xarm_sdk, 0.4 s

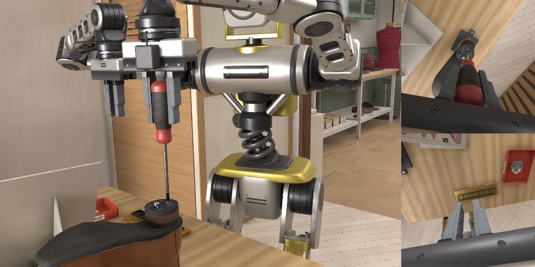R 330 -240 333, 0 0 -100, -32 -95 0, 16. L 519 -2 363, -1 0 -100, 1 100 0, 29. Base. Camera 1068 325 470, -88 -42 -21, -42 91 -4
right.set_servo_cartesian([329.8, -240.1, 332.6, -179.9, -0.1, -18.4])
right.set_gripper_position(124)
left.set_servo_cartesian([519.0, -2.5, 363.3, -179.9, -0.3, 179.1])
left.set_gripper_position(223)
base.move(0.0, 0.0, 0.0)

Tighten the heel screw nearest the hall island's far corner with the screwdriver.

right.set_servo_cartesian([329.6, -240.1, 332.6, -179.9, -0.1, -18.4])
left.set_servo_cartesian([519.1, -3.2, 363.0, -179.9, -0.3, 233.5])
left.set_gripper_position(2)
base.move(-0.1, 0.0, 0.0)
